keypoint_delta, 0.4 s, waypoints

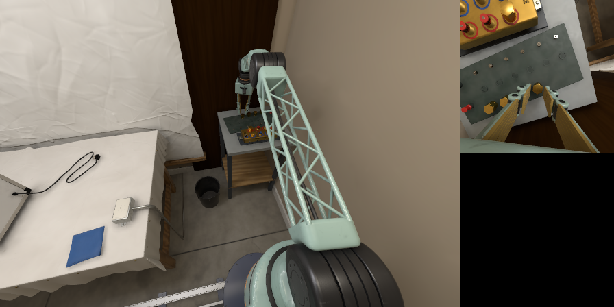R 100 787 1096, 0 100 0, -97 0 24, 38. Camera 859, 0 77 64, 100 0 0

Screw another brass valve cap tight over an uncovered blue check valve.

R499522500499500500499500499
